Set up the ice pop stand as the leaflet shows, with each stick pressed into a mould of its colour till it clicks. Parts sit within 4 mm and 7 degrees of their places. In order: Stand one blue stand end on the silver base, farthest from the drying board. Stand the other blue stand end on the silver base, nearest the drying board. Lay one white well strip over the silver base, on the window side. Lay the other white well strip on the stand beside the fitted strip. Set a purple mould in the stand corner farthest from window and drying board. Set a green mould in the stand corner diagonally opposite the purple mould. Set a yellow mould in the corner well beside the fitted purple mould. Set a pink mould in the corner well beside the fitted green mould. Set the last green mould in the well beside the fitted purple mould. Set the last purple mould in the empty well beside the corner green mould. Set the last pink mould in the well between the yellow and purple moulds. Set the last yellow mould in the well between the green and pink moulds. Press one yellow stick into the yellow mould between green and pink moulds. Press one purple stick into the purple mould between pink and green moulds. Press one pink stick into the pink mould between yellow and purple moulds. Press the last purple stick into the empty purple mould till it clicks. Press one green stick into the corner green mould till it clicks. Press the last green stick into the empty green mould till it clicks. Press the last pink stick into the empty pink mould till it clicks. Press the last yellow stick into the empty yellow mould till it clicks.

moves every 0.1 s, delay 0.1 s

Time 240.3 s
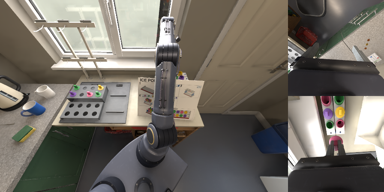C553 R532605423500600500500500400011e522551345 L350593220500600500429500430110e424533196 E455553

B457457499
B460460499
B464463500
B471470500
B476476500
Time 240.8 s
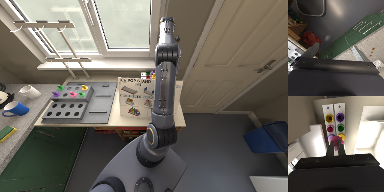C553 R532605423500600500500500400011e521552345 L350593221500600500429500430110e423533196 E455553

B483483500
B489489500
B495495500
hold
hold
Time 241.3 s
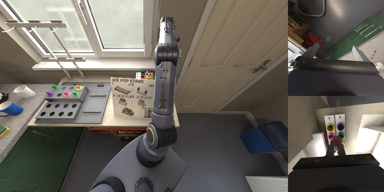C553 R532605423500600500500500400011e521551345 L350593220500600500429500430110e424533196 E455553

hold
hold
R500500500
R494504504
R487511510 L500500499
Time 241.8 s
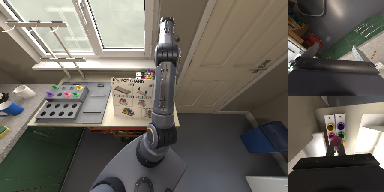C553 R531606424500600500500500400011e521553346 L350593220500600500429500430110e424533196 E455553

R481521516
R480529518
R487528512
R495522504
R500510499
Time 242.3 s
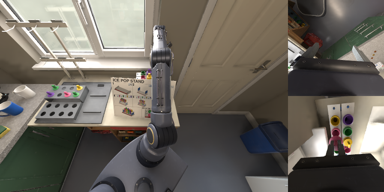C553 R523620431500600500500500400011e518560352 L350593220500600500429500430110e425533196 E455553

R500502499
hold
hold
R503507498
R504516497
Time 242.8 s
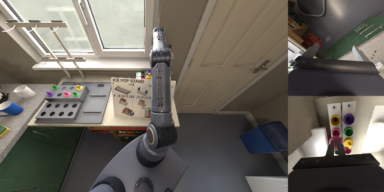C553 R524622431500600500500500400011e518560353 L350593220500600500429500430110e425533196 E455553

R503523498
R502527499
R501526499
R501522498
R500515498
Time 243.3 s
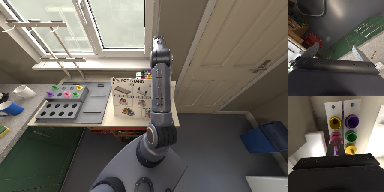C553 R524635430500600500500500400011e518561354 L350593220500600500429500430110e424533196 E455553

R500510499
hold
hold
hold
R500503499
R500506499
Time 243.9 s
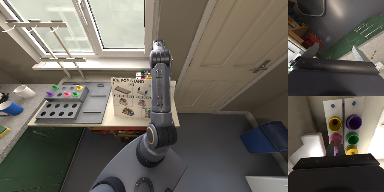C553 R524638430500600500500500400011e517562354 L350593220500600500429500430110e424533196 E455553

R500507499
R500509499500501500500
R501510499
R501510499
hold
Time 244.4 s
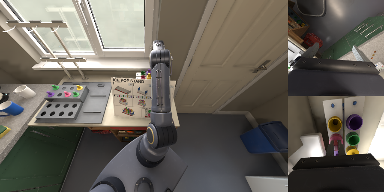C553 R524639431500600501499501400011e518562355 L350593221500600500429500430110e424533196 E455553

R500509499
R500504499
R500500499
R501499499
hold
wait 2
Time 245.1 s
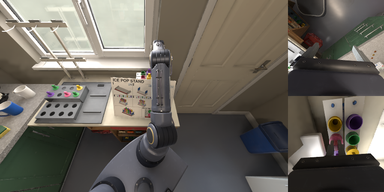C553 R524639430500600500499500400011e517562354 L350593220500600500429500430110e424533196 E455553

hold
hold
hold
R501499499500500500517
hold
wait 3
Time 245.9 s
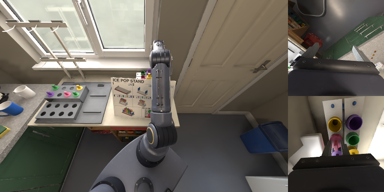C553 R524639430500600500499500400028e518562355 L350593220500600500429500430110e424533196 E455553

hold
R500494499
R500485499
R497475497
R490467493
R478470488
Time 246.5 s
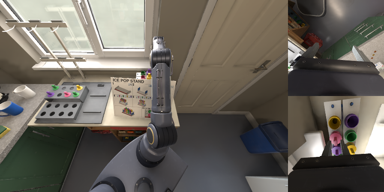C553 R522629429500600500499500400028e517559352 L350593220500600500429500430110e424533196 E455553

R465481482e485481483
R457491478e482481481
R456493477e485483481
R457492477e487486482
R457492477e487488484
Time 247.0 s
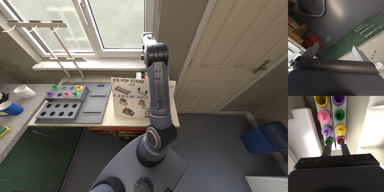C553 R500623419500600500499500400028e509549342 L350593220500600500429500430110e425533196 E455553

R456493476e487490485
R455493476e487492486
R456493478e487494488
R456492477e486495489
R457493478e485496490
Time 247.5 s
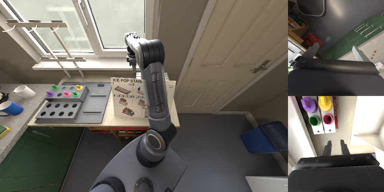C553 R478619408500600500499500400028e504545336 L350593220500600500429500430110e425533196 E455553

R456493477e484498490
R457493477e484499491
R456493477e482501492
R457492478500500501500e481502493
R456493478
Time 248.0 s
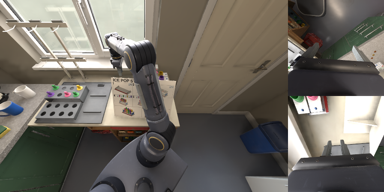C553 R453616395500600500499500400028e495544330 L350593220500600500429500430110e425533196 E455553

R457493478
R456493477
R459496478
R460502479
R471509485
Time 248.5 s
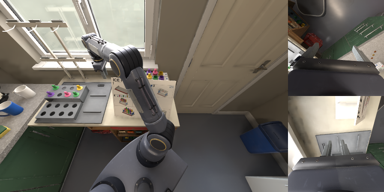C553 R429613384500600500499500400028e484546327 L350593220500600500429500430110e425533196 E455553

R486515492
R497513497
R501506499
hold
hold
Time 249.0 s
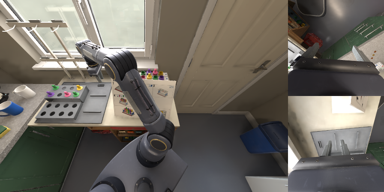C553 R423618380500600500499500400028e479549326 L350593220500600500429500430110e425533196 E455553

hold
hold
R502500501
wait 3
B501501500
B506506500
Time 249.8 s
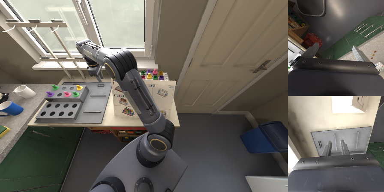C553 R423619381500600500499500400028e478549326 L350593220500600500429500430110e425533196 E455553

B513513500
B519520500
B526526500
B532532500
B535536500
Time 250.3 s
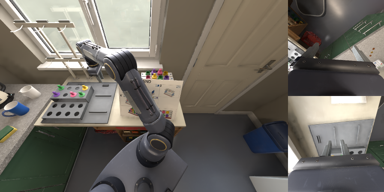C553 R422619381500600500499500400028e478549326 L350593221500600500429500430110e424533196 E455553

B539539500
B544543500
B547547500
B548548500
B548548500
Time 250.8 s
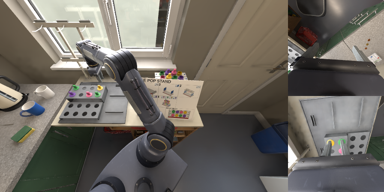C553 R423619381500600500499500400028e479549326 L350593221500600500429500430110e425533196 E455553

B548548500
B545546500
B544545500
B540540500
B537537500
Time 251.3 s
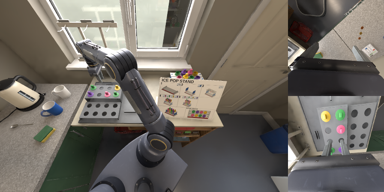C553 R423619381500600500499500400028e479549326 L350593220500600500429500430110e425533196 E455553

B531531500
B525526500
B519520500
B513513500
B506506500
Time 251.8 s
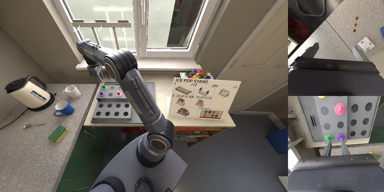C553 R423619381500600500499500400028e480549326 L351593220500600500429500430110e426533196 E455553

hold
hold
hold
hold
hold
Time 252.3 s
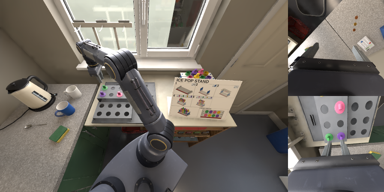C553 R423619381500600500499500400028e479549326 L350593220500600500429500430110e425533196 E455553

hold
hold
R498505495
R493513490
R490523486
R490530485
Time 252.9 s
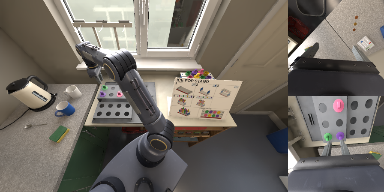C553 R420623378500600500499500400028e477550325 L350593220500600500429500430110e425533196 E455553

R494527490
R498518496
R501509499
hold
hold
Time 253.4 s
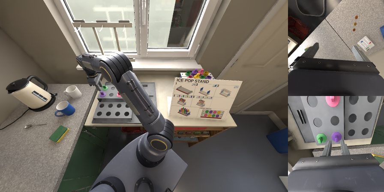C553 R418634374500600500499500400028e474551325 L350593220500600500429500430110e425533196 E455553

hold
R499506499500501500500
R496513498500502500500
R496520498
R498524499
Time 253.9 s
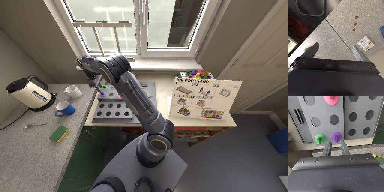C553 R416639374500600500497500400028e472553326 L350593220500600500429500430110e425533196 E455553

R500523500
R501520500
R502516500
R502511499
R501505500
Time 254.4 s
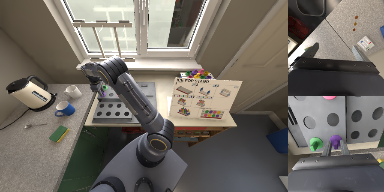C553 R416649374500600500497500400028e470556327 L350593220500600500429500430110e425533196 E455553

R501501500
hold
R501499500500500500472
hold
hold
hold
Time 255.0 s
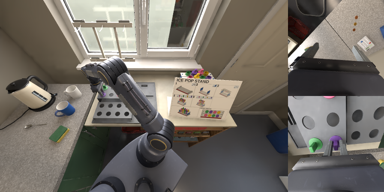C553 R416650374500600500497500400011e469557328 L350593220500600500429500430110e425533196 E455553

hold
hold
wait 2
R502489499
R502477499
R501463500
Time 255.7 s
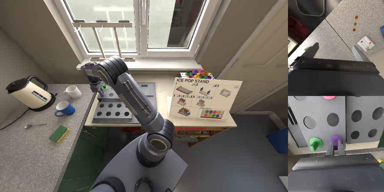C553 R416647374500600500497500400011e470556327 L350593220500600500429500430110e425533196 E455553

R504455501
R519462504
R535474509e523482496
R546484512
R550489512
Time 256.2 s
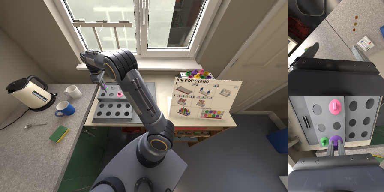C553 R429628377500600500497500400011e482546324 L350593220500600500429500430110e425533196 E455553

R552491513
R552492514
R551492513
R552492513
R552491513
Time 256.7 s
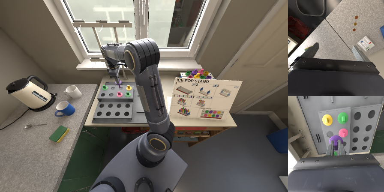C553 R454624384500600500497500400011e497540325 L350593220500600500429500430110e425533196 E455553

R551491513
R551492513500499500500
R552492513
R551491513
R551491513
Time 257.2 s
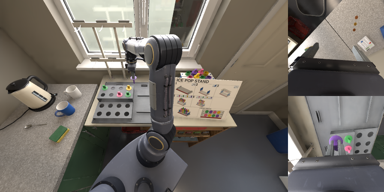C553 R485619392499600500498500400011e515536323 L350593221500600500429500430110e425533196 E455553

R550492512
R550492513
R552491513
R552491513e506502504
R552492513
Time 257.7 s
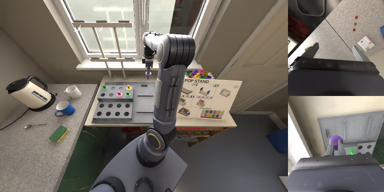C553 R510615399499600500498500400011e521536324 L350593221500600500429500430110e424533196 E455553

R551492513
R551492513500499499500
R550492512
R552491512
R552491513
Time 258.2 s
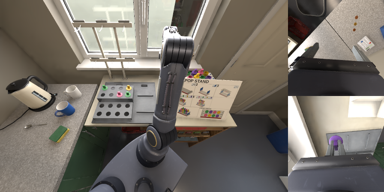C553 R538611406500600500499500400011e524539329 L350593221500600500429500430110e424533196 E455553

R551492513
R550492512
R550492512
R547492511
R537494509
